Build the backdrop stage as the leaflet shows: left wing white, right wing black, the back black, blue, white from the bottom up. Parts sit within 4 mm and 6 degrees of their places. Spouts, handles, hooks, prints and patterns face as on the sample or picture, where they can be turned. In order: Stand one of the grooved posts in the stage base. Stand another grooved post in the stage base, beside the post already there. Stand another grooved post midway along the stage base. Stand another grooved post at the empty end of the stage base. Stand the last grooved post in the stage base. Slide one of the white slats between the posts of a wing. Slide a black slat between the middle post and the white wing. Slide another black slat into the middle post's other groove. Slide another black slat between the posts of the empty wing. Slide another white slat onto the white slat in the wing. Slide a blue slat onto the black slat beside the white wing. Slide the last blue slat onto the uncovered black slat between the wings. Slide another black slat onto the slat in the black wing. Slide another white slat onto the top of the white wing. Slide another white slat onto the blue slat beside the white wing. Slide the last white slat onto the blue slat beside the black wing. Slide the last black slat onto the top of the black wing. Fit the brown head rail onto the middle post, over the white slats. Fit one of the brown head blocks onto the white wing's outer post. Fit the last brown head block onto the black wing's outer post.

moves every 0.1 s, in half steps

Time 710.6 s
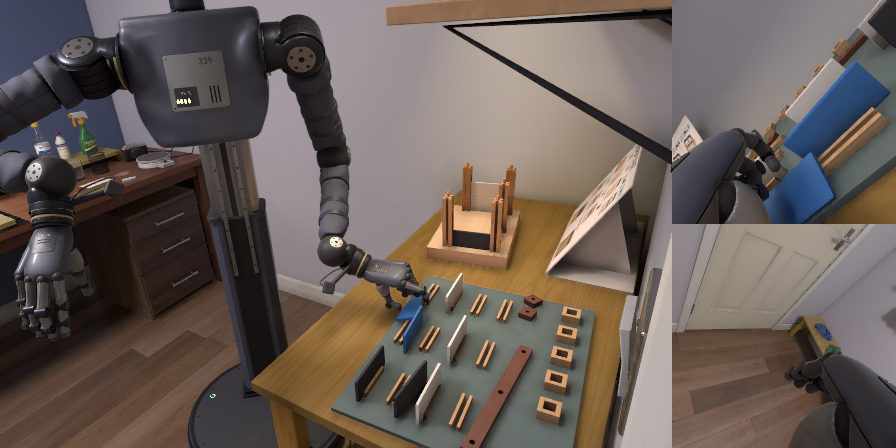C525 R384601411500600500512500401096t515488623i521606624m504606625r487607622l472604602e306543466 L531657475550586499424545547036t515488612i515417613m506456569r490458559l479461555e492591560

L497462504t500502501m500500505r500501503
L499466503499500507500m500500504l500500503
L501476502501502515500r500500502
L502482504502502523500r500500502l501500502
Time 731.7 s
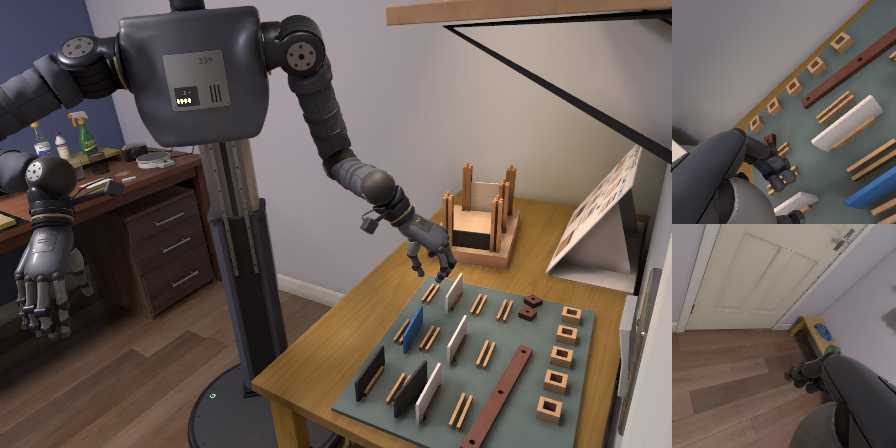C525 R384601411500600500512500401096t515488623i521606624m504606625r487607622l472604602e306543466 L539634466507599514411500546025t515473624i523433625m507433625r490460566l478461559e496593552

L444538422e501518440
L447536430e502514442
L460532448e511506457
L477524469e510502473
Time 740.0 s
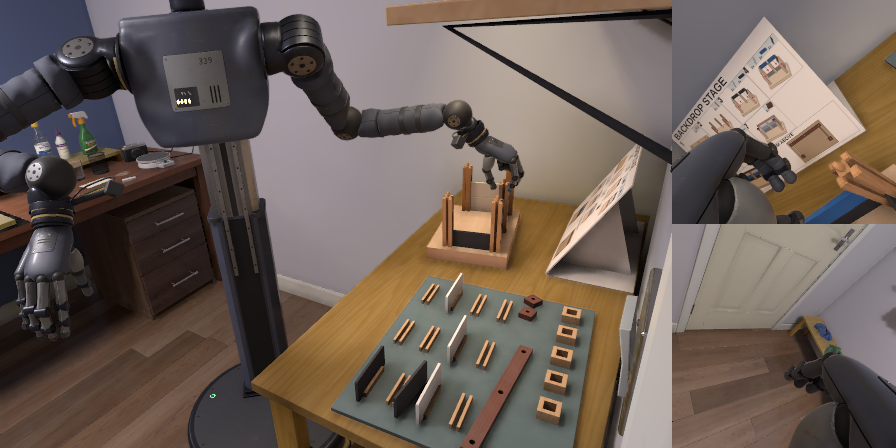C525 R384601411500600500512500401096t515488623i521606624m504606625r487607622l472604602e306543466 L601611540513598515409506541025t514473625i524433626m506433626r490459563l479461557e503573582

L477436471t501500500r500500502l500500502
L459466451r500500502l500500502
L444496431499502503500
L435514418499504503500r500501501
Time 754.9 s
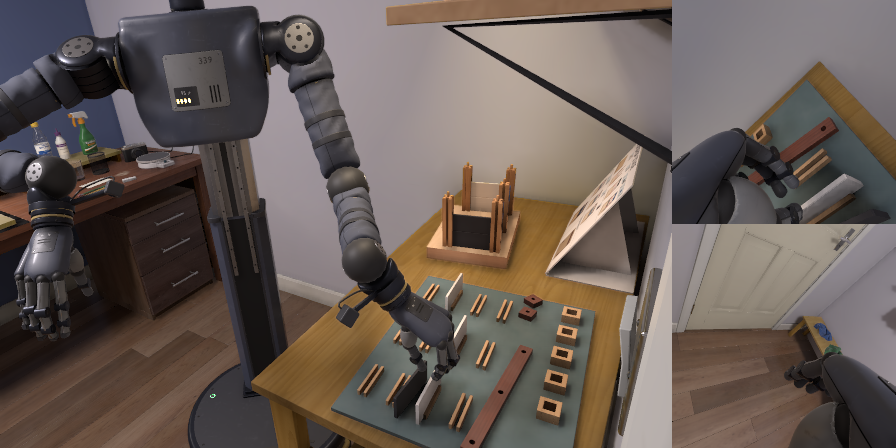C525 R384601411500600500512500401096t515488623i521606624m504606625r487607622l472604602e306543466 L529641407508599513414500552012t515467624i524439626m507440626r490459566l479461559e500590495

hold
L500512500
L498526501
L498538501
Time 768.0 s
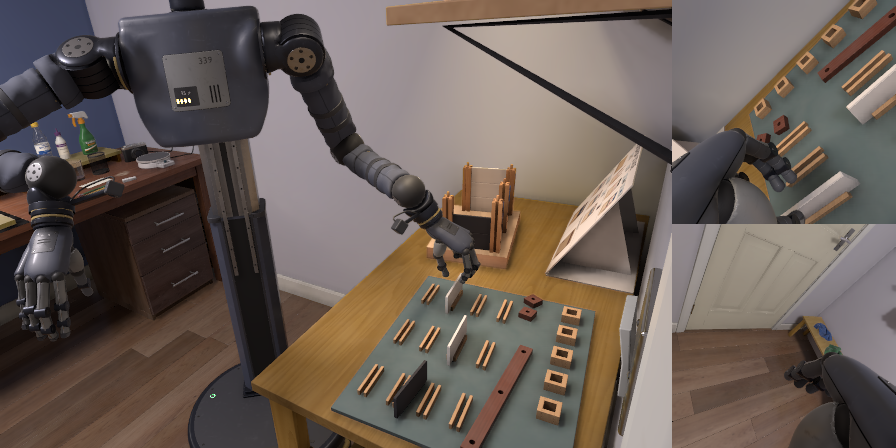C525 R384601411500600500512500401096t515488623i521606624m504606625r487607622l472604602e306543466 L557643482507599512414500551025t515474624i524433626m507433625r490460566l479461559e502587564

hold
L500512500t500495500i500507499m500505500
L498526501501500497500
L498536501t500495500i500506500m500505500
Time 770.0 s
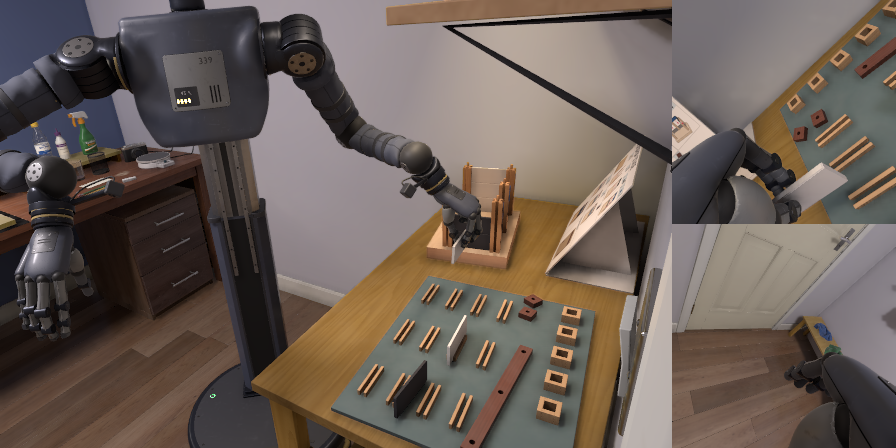C525 R384601411500600500512500401096t515488623i521606624m504606625r487607622l472604602e306543466 L565626496507599513414500551002t515463625i524447626m506446626r490459560l479459553e506578575

L545444576500498500500
L546448580
L548452579502498499500e491460542
L549454581502496499500e473488523
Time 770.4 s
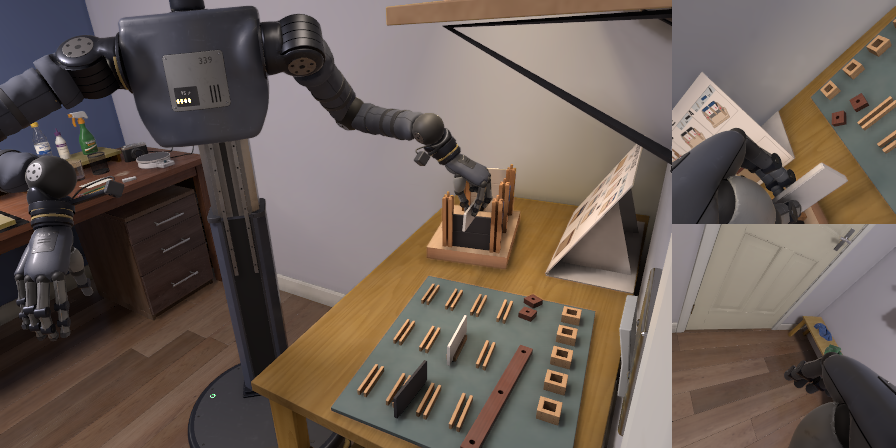C525 R384601411500600500512500401096t515488623i521606624m504606625r487607622l472604602e306543466 L575615513508599513413500550002t515463625i524447626m506446626r490459559l479459553e506568586

L550456583e469500514
L552460582500498500500e476502509
L554462583500498500500e486504502
L554464583e495504498
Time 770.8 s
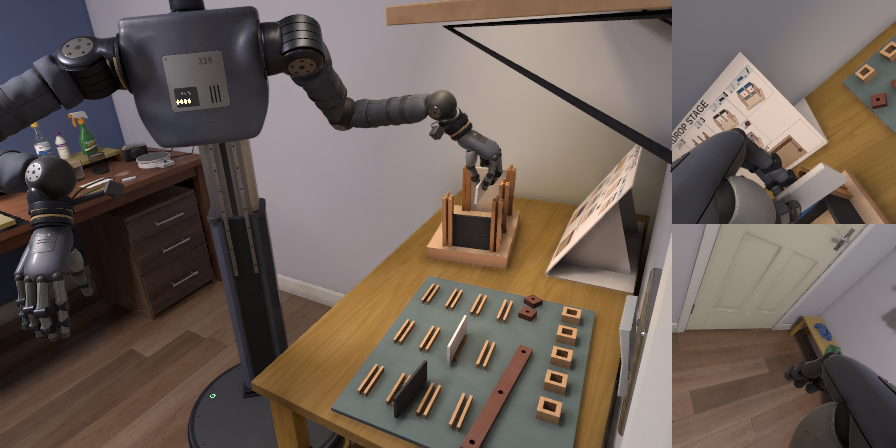C525 R384601411500600500512500401096t515488623i521606624m504606625r487607622l472604602e306543466 L587606531507599513412500548002t515463625i524447626m506446626r490459559l479459553e501568588

L557468584502498499500e501508493
L559474583e512498497
L561480582500498500500e522484505
L565482582e529492495
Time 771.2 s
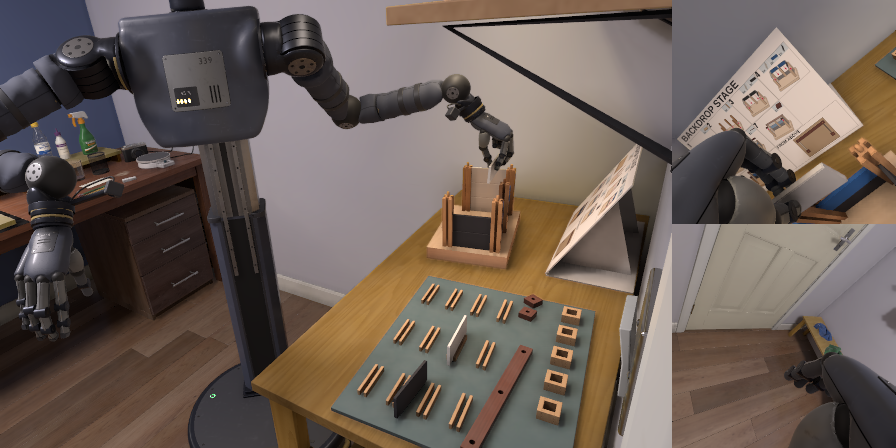C525 R384601411500600500512500401096t515488623i521606624m504606625r487607622l472604602e306543466 L600600550507599513412500547002t515463625i524447626m506446626r490459559l479459553e503567587

L565486582502496499500e533494491
L563490579e536484496
L555502571
L544514557499498498500
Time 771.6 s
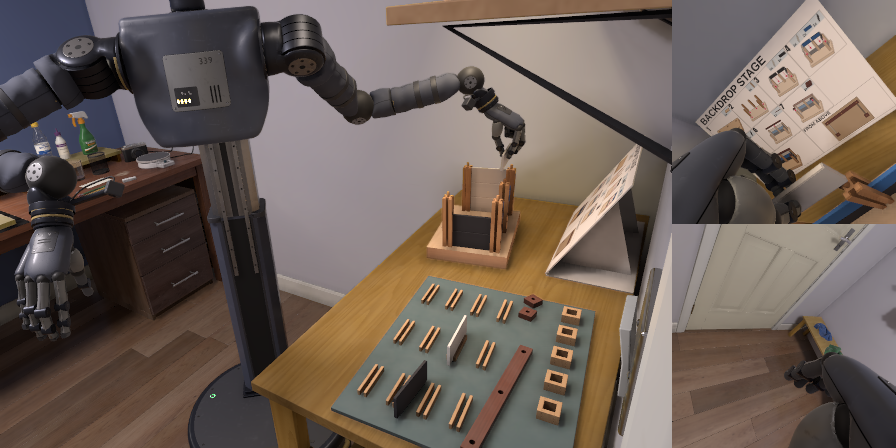C525 R384601411500600500512500401096t515488623i521606624m504606625r487607622l472604602e306543466 L612600566507599513411500546002t515463625i524447626m506446626r490459559l479459553e511564586

L525524535
L510528513
L501520502
hold
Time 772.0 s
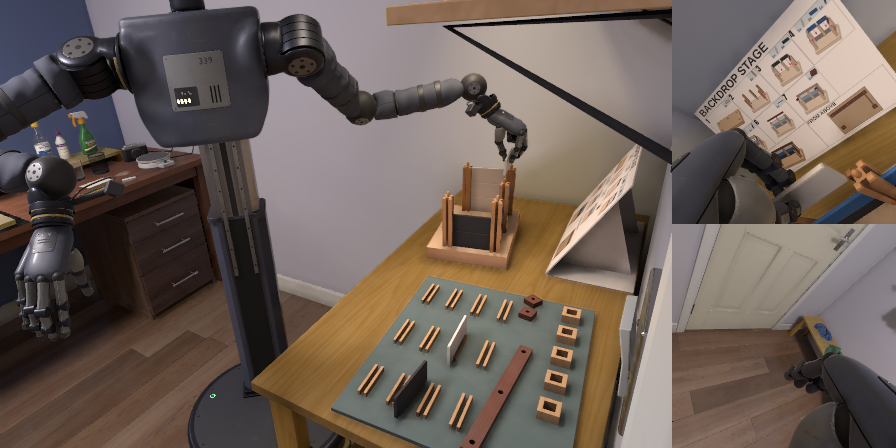C525 R384601411500600500512500401096t515488623i521606624m504606625r487607622l472604602e306543466 L615604569507599513411500545002t515463625i524447626m506446626r490459559l479459553e513564585

hold
hold
L500512500496498495500
L500522500494496492500
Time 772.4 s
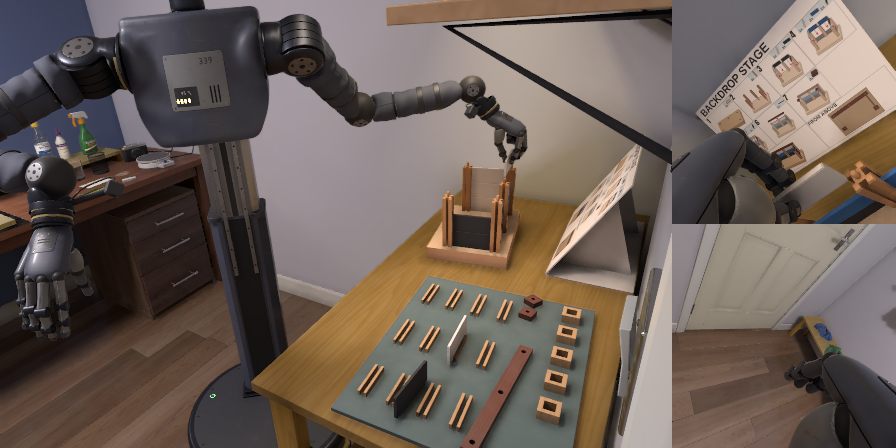C525 R384601411500600500512500401096t515488623i521606624m504606625r487607622l472604602e306543466 L615606569509599511410503544002t515463625i524447626m506446626r490459559l479459553e512565585

L498522501495498494500
L500518500
L500518500
L500516500
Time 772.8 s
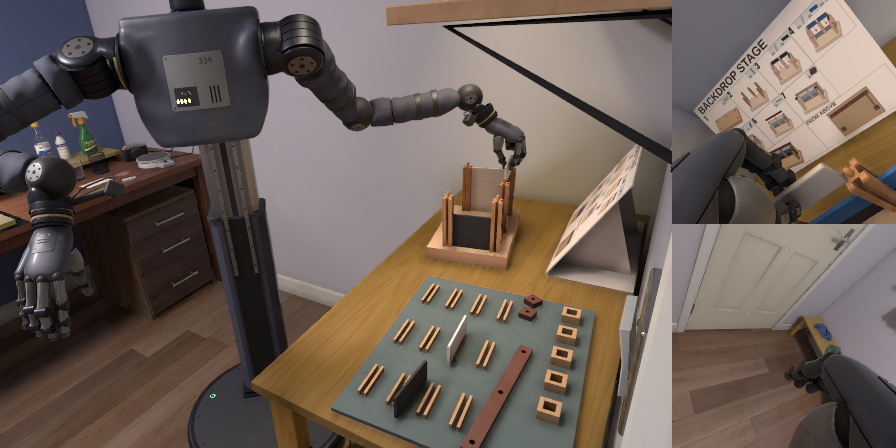C525 R384601411500600500512500401096t515488623i521606624m504606625r487607622l472604602e306543466 L615610569511599510410506544002t515463625i524447626m506446626r490459559l479459553e510568583

L500510500
hold
hold
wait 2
L500514500
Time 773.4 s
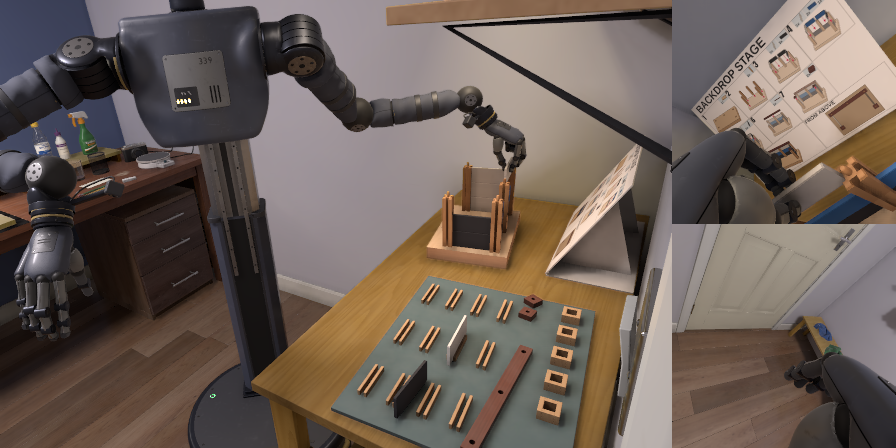C525 R384601411500600500512500401096t515488623i521606624m504606625r487607622l472604602e306543466 L615611569511599510410506544002t515463625i524447626m506446626r490459559l479459553e510568583

L500530500
L500540500
L501540502500498500500
L498532501
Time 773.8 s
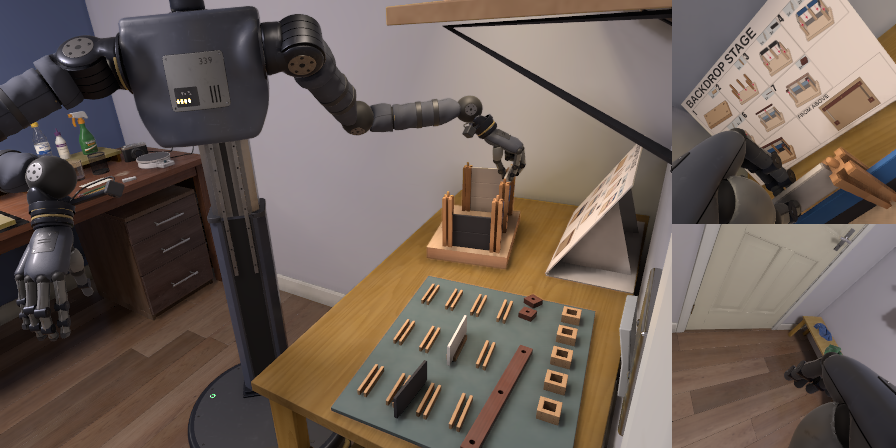C525 R384601411500600500512500401096t515488623i521606624m504606625r487607622l472604602e306543466 L615619569511599510410506543002t515463625i524447626m506446626r490459559l479459553e510571581

L500522500
L500510500
L500502500
hold
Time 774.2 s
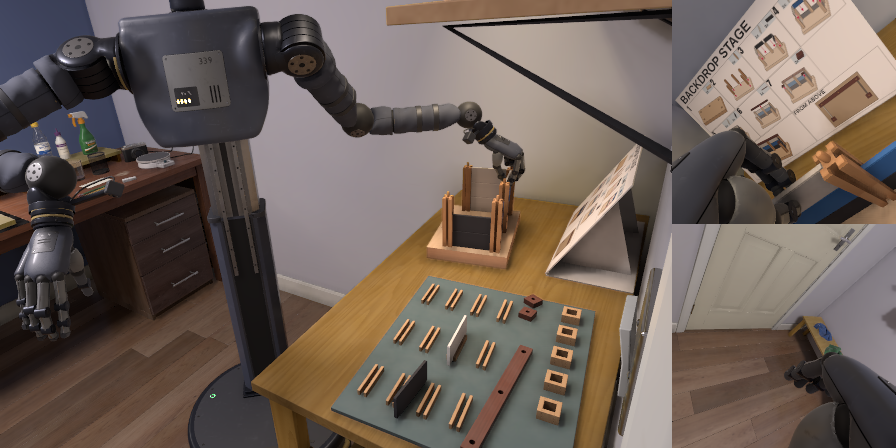C525 R384601411500600500512500401096t515488623i521606624m504606625r487607622l472604602e306543466 L615622569511599510410506543002t515463625i524447626m506446626r490459559l479459553e510572580

hold
Lt500497499i499503499m500502499
L500498500t499500500i500501500m500501500
L500496500t500502500i500498500m500498500
L500492500t500502500i500497500m500497500
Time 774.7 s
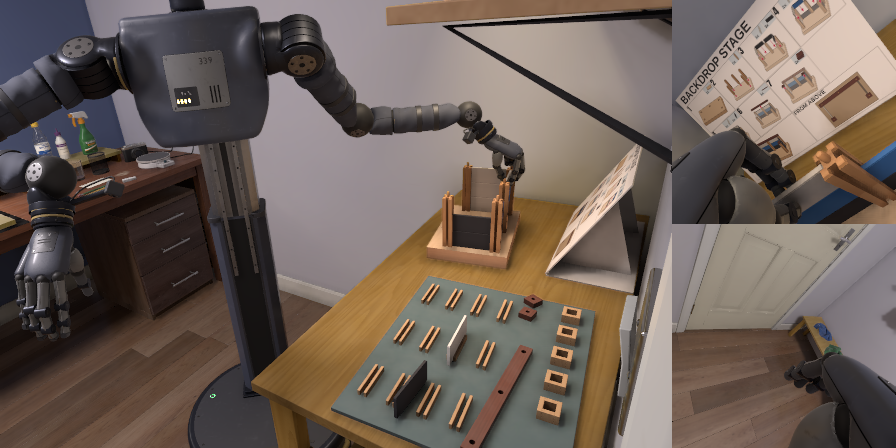C525 R384601411500600500512500401096t515488623i521606624m504606625r487607622l472604602e306543466 L615621569511599510410506543004t515465625i524446626m507445626r490459559l479459553e510572580

L500478500t500503500i500496500m500496500
L498460501t500507500i500488500m500492500r500500502l500501501
L497438499t500508500i500487500m500490500
L496426491i500492499m500492499l500501502
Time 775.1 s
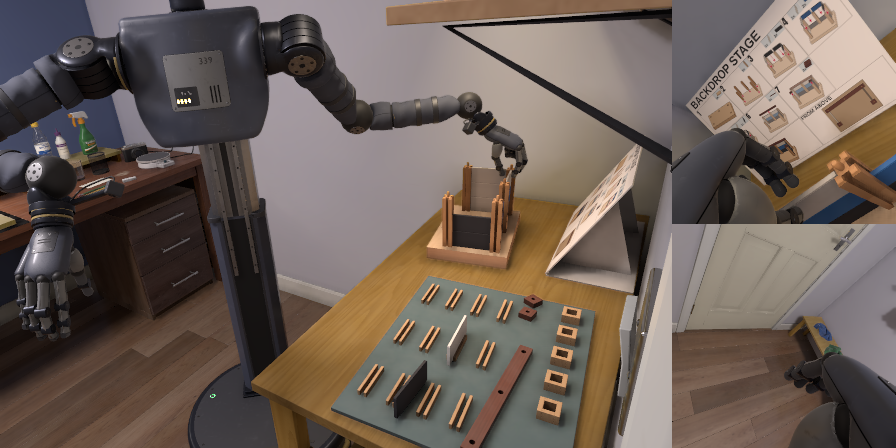C525 R384601411500600500512500401096t515488623i521606624m504606625r487607622l472604602e306543466 L615613569511599510410506543019t515471625i524436626m507437626r490459561l478460554e510569582

L486434469t500502499r500500502
L472452445l500500502
L459474422501502502500r500500502
L453492409r500500502l500500502
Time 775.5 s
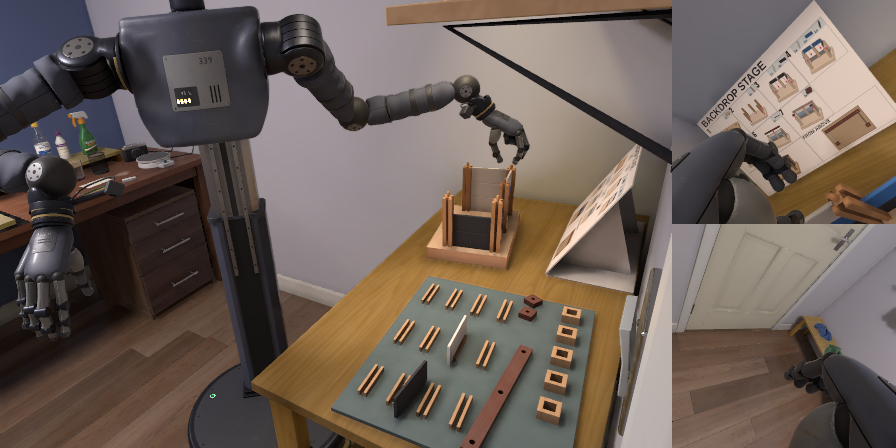C525 R384601411500600500512500401096t515488623i521606624m504606625r487607622l472604602e306543466 L609602558511599510410506543025t515473624i524433625m507433625r490459563l478460556e507568584

L450504407501502502500r500500502
L451510406499504503500r500500502l500500502
L451514406
L451518406501502502500r500501501l501500501
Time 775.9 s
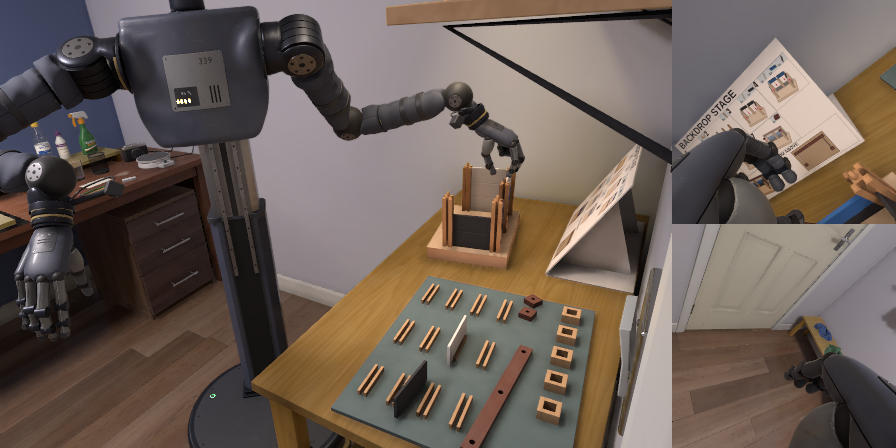C525 R384601411500600500512500401096t515488623i521606624m504606625r487607622l472604602e306543466 L598604537510599510411505545025t515473624i524433625m507433625r490459565l478460558e504574580

L452520408l501500501
L452522408501502502500
L452526408
L453528409501502502500
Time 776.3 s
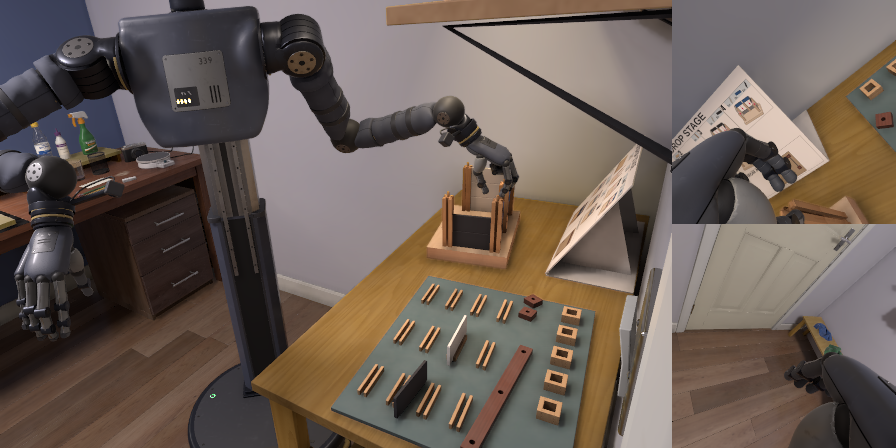C525 R384601411500600500512500401096t515488623i521606624m504606625r487607622l472604602e306543466 L588609517510599511411504546025t515473624i524433625m507433625r490460566l479460559e502581572

L453530409501504502500
L455532408
L454534411
L454534411501502502500
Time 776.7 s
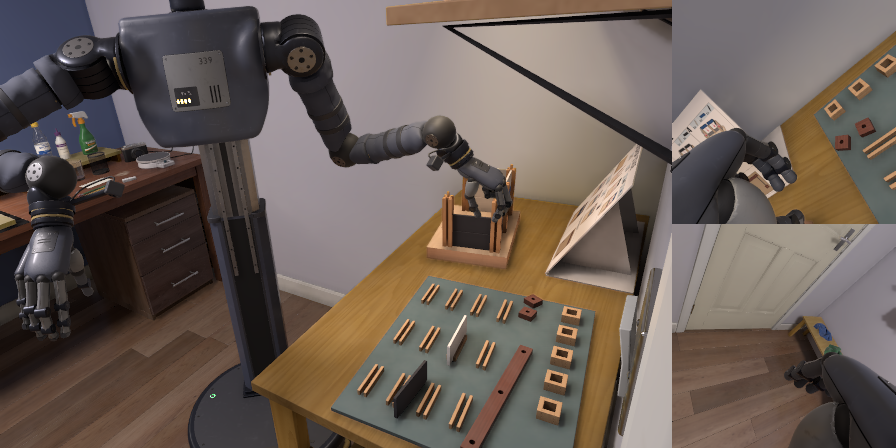C525 R384601411500600500512500401096t515488623i521606624m504606625r487607622l472604602e306543466 L578616497509599512412503547025t515473624i524433625m507433625r490460566l479460559e500588562

L454536411501504502500
L456538410
L456540410
L455540413501502502500e505512454
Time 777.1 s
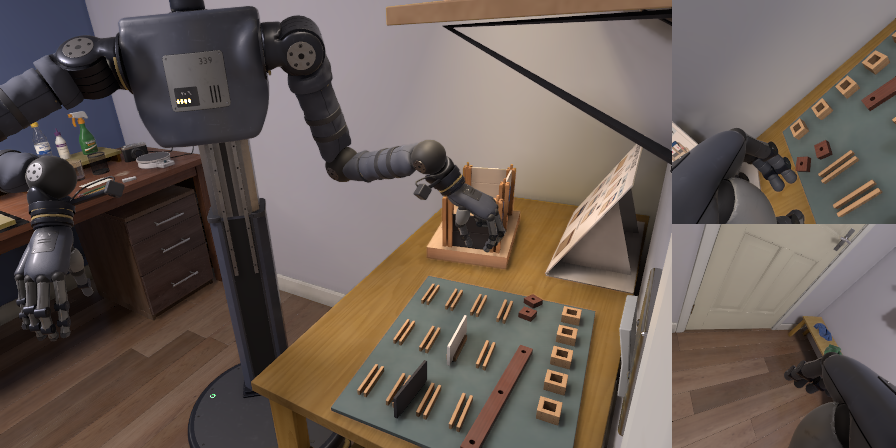C525 R384601411500600500512500401096t515488623i521606624m504606625r487607622l472604602e306543466 L568624478509599512413502549025t515473624i524433625m507433625r490460566l479460559e497594548

L455540413e510508456
L457540414500502500500
L456540410500504500500e500510443
L454540411501504502500e513504448
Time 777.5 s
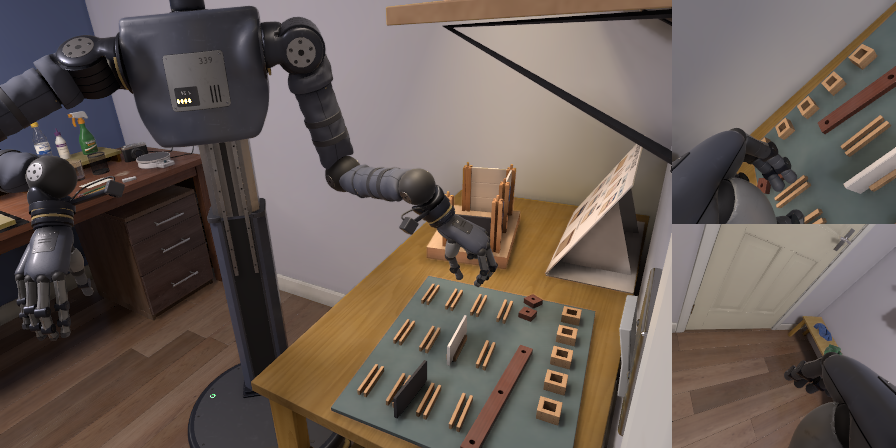C525 R384601411500600500512500401096t515488623i521606624m504606625r487607622l472604602e306543466 L558633459508599513414501551025t515473624i524433625m507433625r490460566l479460559e498596537

L457538418e504504443
L461536426499502503500e493506442
L471530443e500502458
L481524465e504498476
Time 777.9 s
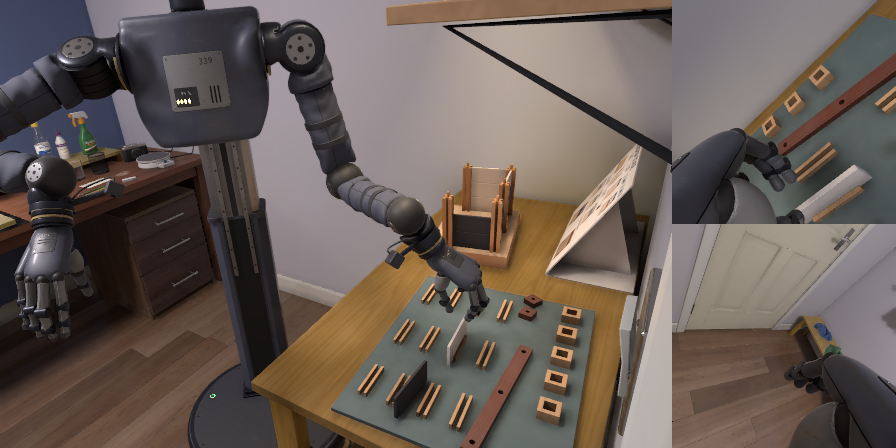C525 R384601411500600500512500401096t515488623i521606624m504606625r487607622l472604602e306543466 L550641443507599513414499552025t515473624i524433625m507433625r490460566l479460559e499597526

L493514486
L498504496500500500500
hold
L498500501
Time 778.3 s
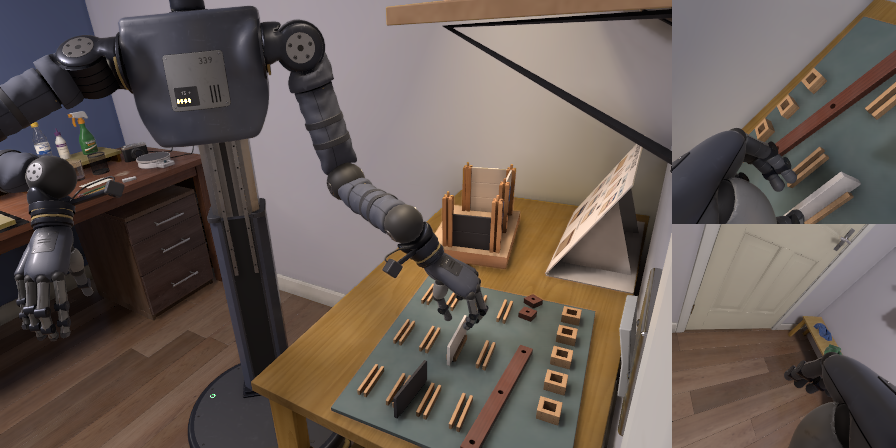C525 R384601411500600500512500401096t515488623i521606624m504606625r487607622l472604602e306543466 L549642441508599513414500552025t515473624i524433625m507433625r490460566l479460559e499597524

hold
hold
L501512502t500497500i500505500m500504500
L499526503
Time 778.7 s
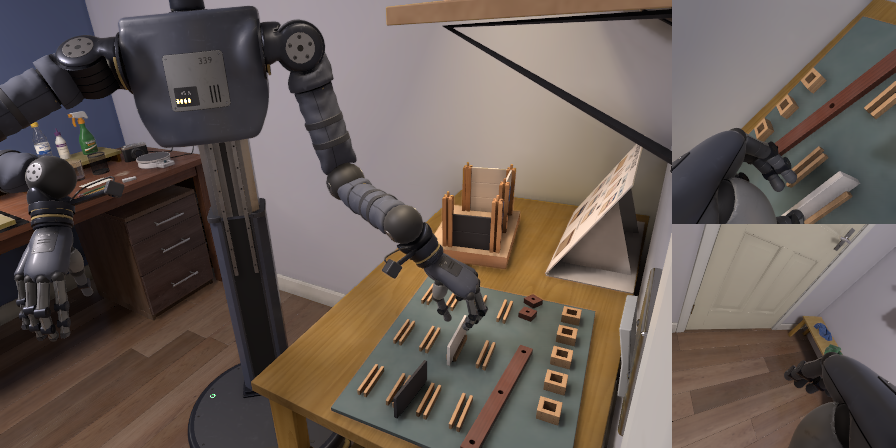C525 R384601411500600500512500401096t515488623i521606624m504606625r487607622l472604602e306543466 L549643441507599513414500552023t515472624i524434625m507434625r490460566l479460559e499597524

L498538501t500497501i500505500m500505500
L498542501t500497501i500505500m500505500
L500534500t500497500i500505500m500505500
L500522500t500495500i500505500m500505500
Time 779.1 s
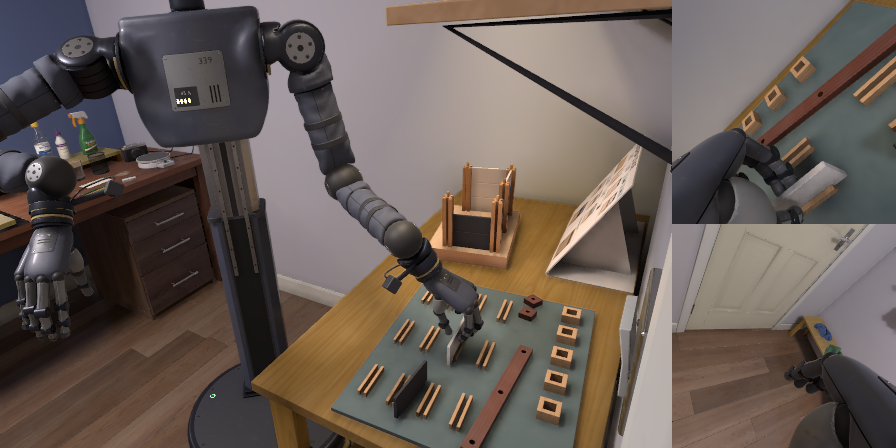C525 R384601411500600500512500401096t515488623i521606624m504606625r487607622l472604602e306543466 L548651441507599513414499552013t515468625i524441626m507440625r490460566l479460559e498597524

L500510500t500495500i499506500m500505500
L500504500t500495500i499506500m500505500
Lt500495500i500506500m500505500
Lt500499499i500501499m500505500
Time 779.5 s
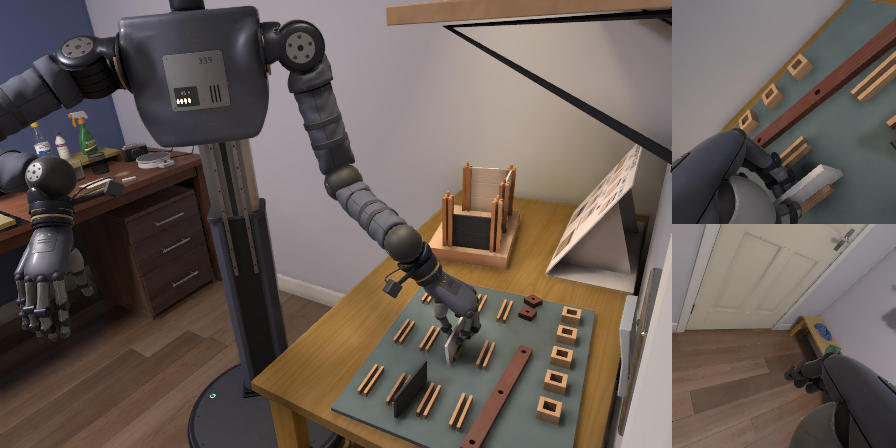C525 R384601411500600500512500401096t515488623i521606624m504606625r487607622l472604602e306543466 L548653441508599513414500552003t515464625i524446626m507446625r490460566l479460559e498597524

L500496500t501495498i499504498m500501499
L500482500t501492498r500500497l500500498
L502460504t501491498i499504499m499501499
L508436518m499502499r500500497l500500497
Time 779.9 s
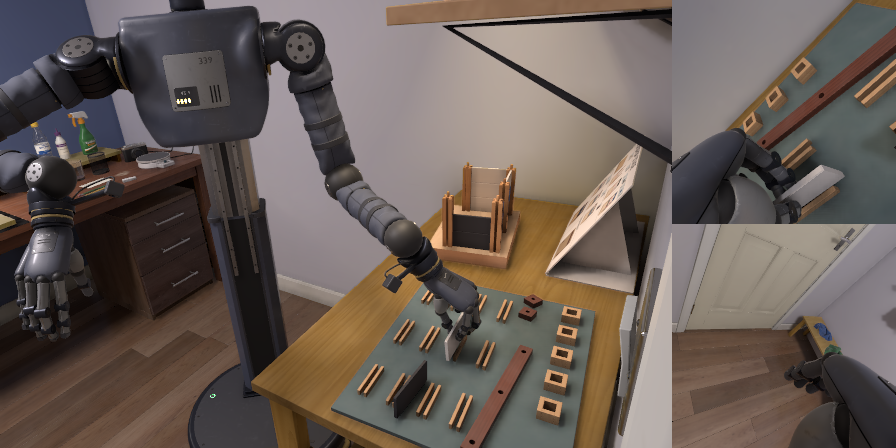C525 R384601411500600500512500401096t515488623i521606624m504606625r487607622l472604602e306543466 L549649441507599513414500552002t515463625i524446626m507445625r490460564l479460558e498597524

L519420535499498498500t501494498m499504498r500500497
L531422556i499505498l500500498
L538432573501498502500r500499498l500499498
L543442582501498502500e528486564
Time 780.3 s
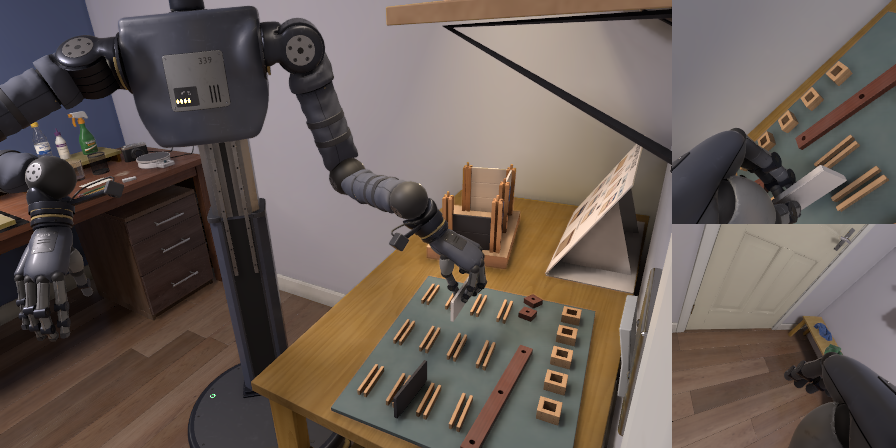C525 R384601411500600500512500401096t515488623i521606624m504606625r487607622l472604602e306543466 L555633452508599513414500551002t515464624i524447626m506446625r490460561l478460555e501596534

L544448585500496500500e527482567
L545450587m500503499r499499499l500500499
L545448587500498500500
L547450586501498502500
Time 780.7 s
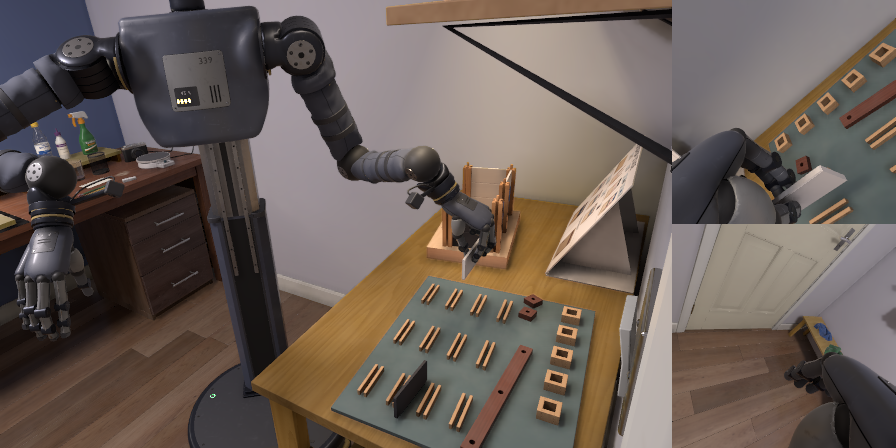C525 R384601411500600500512500401096t515488623i521606624m504606625r487607622l472604602e306543466 L564621471507599512413500549002t515464624i524447626m506446625r490459560l478459554e506591549

L547452586
L548454588502496499500
L546454589
L546454589500498500500
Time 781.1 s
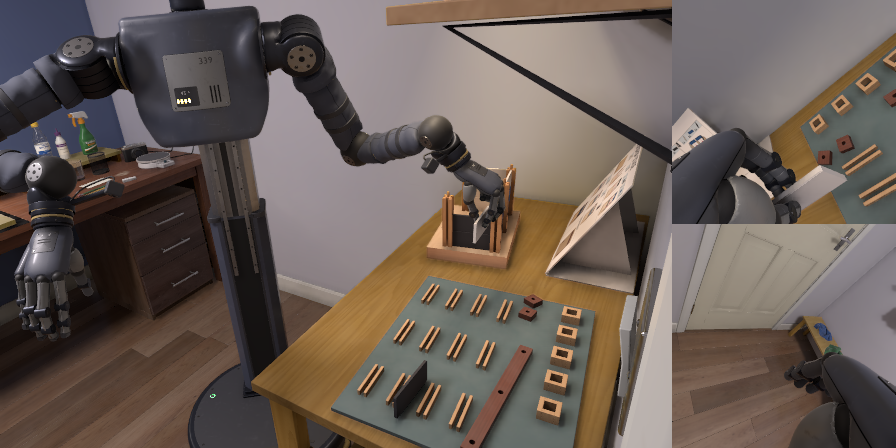C525 R384601411500600500512500401096t515488623i521606624m504606625r487607622l472604602e306543466 L574611490507599513412500547002t515464624i524447626m506446625r490459559l478459554e509586561

L547456591500498500500
L547460591500496500500
L548464592
L549470594
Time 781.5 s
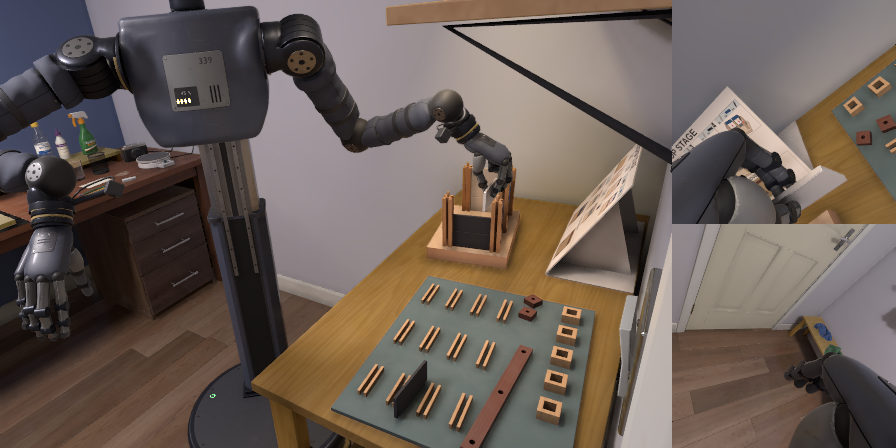C525 R384601411500600500512500401096t515488623i521606624m504606625r487607622l472604602e306543466 L585602510506599513411500546002t515464624i524447626m506446625r490459559l478459554e509579571

L549476594502498499500
L549482596502496499500
L549488594
L543504586500498500500
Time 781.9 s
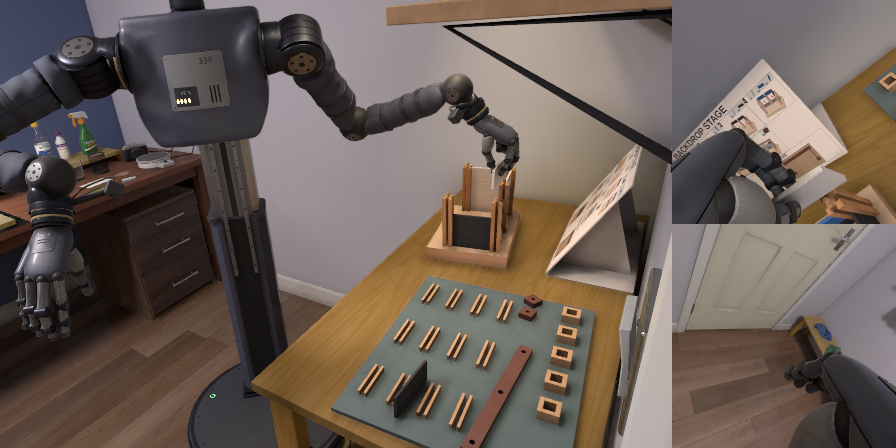C525 R384601411500600500512500401096t515488623i521606624m504606625r487607622l472604602e306543466 L596598531506599513410500544002t515464624i524447626m506446625r490459559l478459554e509573579

L535520570500498500500
L522530543
L508534516
L501522502
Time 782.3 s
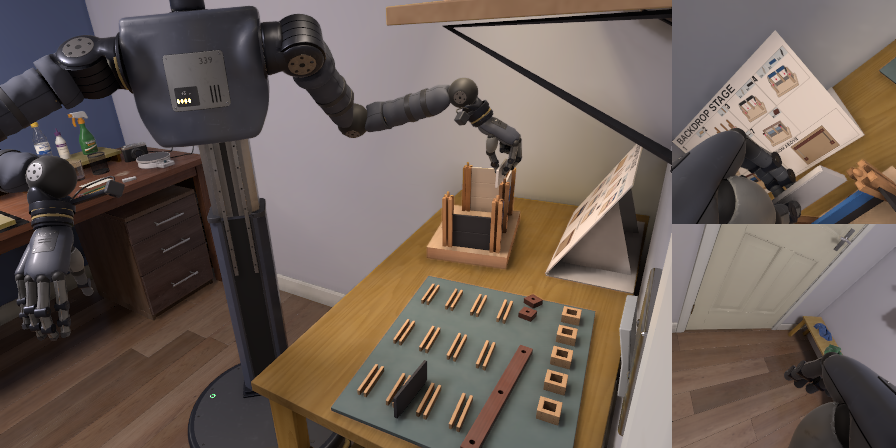C525 R384601411500600500512500401096t515488623i521606624m504606625r487607622l472604602e306543466 L601603541506599513410500544002t515464624i524447626m506446625r490459559l478459554e507572581

hold
L500500500
hold
L500502500500498500500
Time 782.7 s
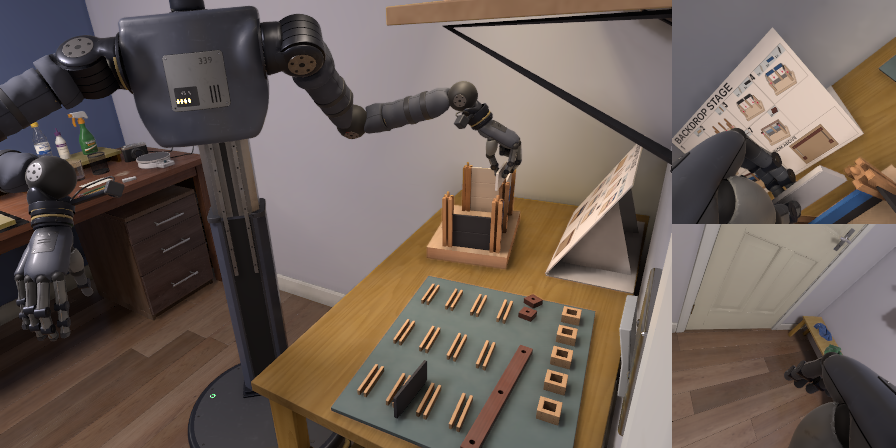C525 R384601411500600500512500401096t515488623i521606624m504606625r487607622l472604602e306543466 L601604541506599514410500544002t515464624i524447626m506446625r490459559l478459554e507573580

L503512496504492498500
L504524494505488496500
L503524496
L500520500502498499500
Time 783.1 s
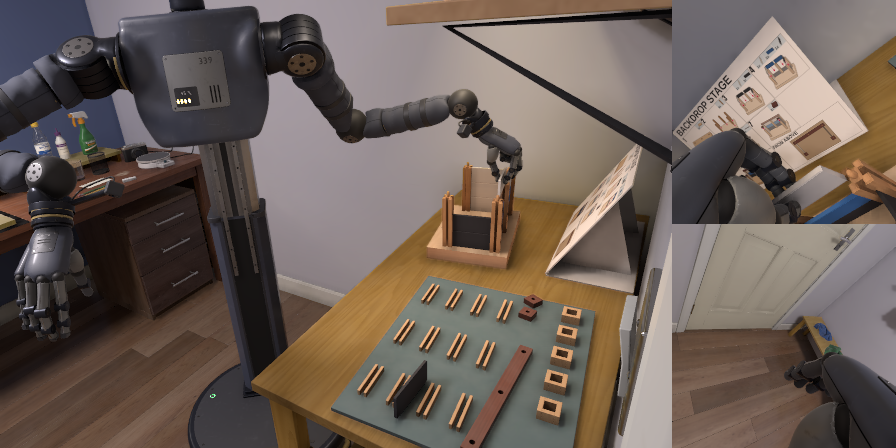C525 R384601411500600500512500401096t515488623i521606624m504606625r487607622l472604602e306543466 L601609540507598516408500538002t515464624i524447626m506446625r490459559l478459554e506575578

L499518503
L500516500
hold
L499502498
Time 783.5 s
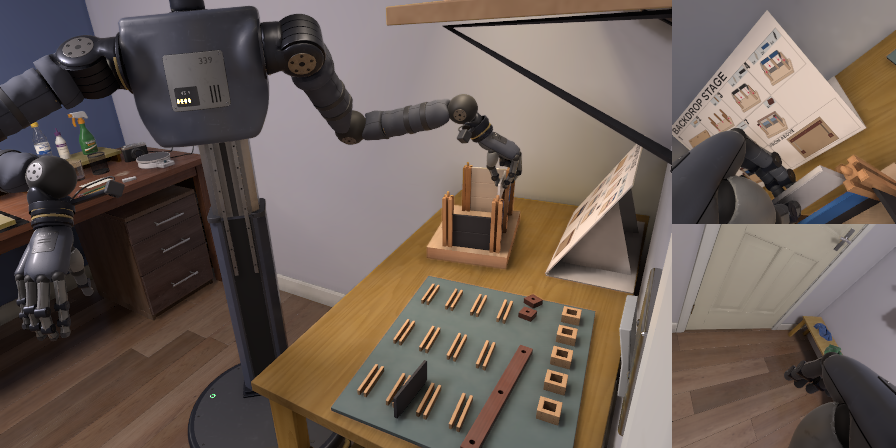C525 R384601411500600500512500401096t515488623i521606624m504606625r487607622l472604602e306543466 L601611540507598516408500538002t515464624i524447626m506446625r490459559l478459554e506576578

hold
L500500500
L501502502
L500516500
L500530500
